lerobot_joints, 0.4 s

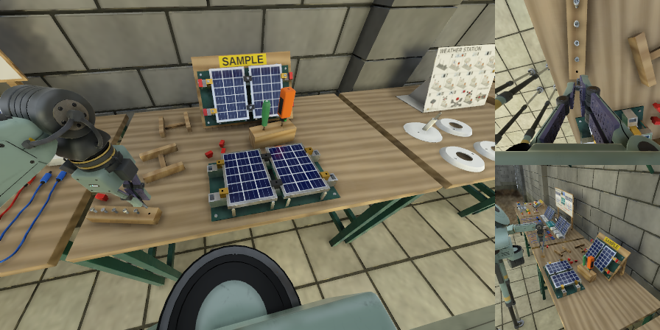R joints -106 107 68 125 -117 -97 79, 499 218 967, 0 0 -100, 97 -24 0, 8. Torso joints 614. Base. Head -11 49. Camera 233 -15 1341, 65 -13 -75, -20 -98 0
{"j1.pos": -106.3, "j2.pos": 107.3, "j3.pos": 67.6, "j4.pos": 125.5, "j5.pos": -117.0, "j6.pos": -97.0, "j7.pos": 79.4, "grip.pos": 6, "t1.pos": 613.6, "forward.pos": 0.0, "left.pos": 0.0, "turn_left.pos": 0.0, "pan.pos": -11.4, "tilt.pos": 48.6}

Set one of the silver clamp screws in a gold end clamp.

{"j1.pos": -96.4, "j2.pos": 111.4, "j3.pos": 60.0, "j4.pos": 131.0, "j5.pos": -125.8, "j6.pos": -96.5, "j7.pos": 61.2, "grip.pos": 6, "t1.pos": 613.5, "forward.pos": 0.2, "left.pos": 0.1, "turn_left.pos": 0.0, "pan.pos": -11.3, "tilt.pos": 48.6}
